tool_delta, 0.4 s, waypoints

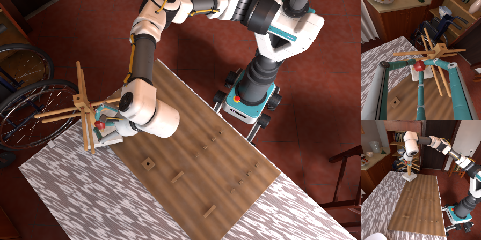R -255 777 294, -71 68 22, 38 10 92, 28, tips 0 -22 199, 14 8 199, -19 12 199. Base. Camera 1083, 0 93 37, 100 0 0

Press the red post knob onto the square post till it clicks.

R592526500507534455485t500507498i492496497m509493497 B500500500
